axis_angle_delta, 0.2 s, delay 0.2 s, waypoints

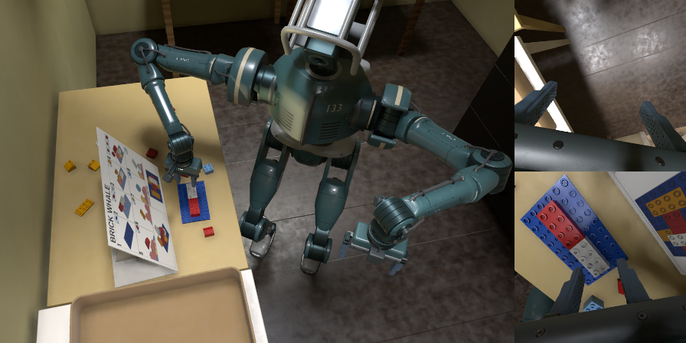R 255 -351 74, -2 -1 -100, 12 -99 1, 44. L 477 246 352, 0 0 -100, 0 100 0, 110. Base. Camera 986 107 1292, -57 -16 -81, -33 94 4

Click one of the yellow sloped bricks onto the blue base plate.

right position: -11.3 -9.8 1.0; rotation: 0.03 0.07 -1.00 52.7; gripper: 4.6
left position: 0.0 0.0 -0.1
base: 0.0 0.0 0.0
